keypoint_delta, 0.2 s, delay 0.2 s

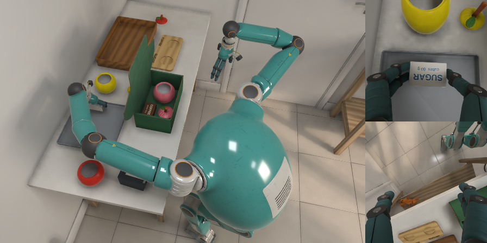R 231 1011 1015, 0 100 0, -61 0 -79, 126, tips 0 -75 146, 12 74 147, -12 74 147. L -391 1128 868, 7 91 42, 98 1 -19, 66, tips 0 45 145, 12 -38 146, -12 -38 146. Base. Camera 1968, 3 82 57, 100 -3 0

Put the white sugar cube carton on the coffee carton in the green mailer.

R500500499 L512462410478501507504504482t500493500i500505499m500505499 B500500500
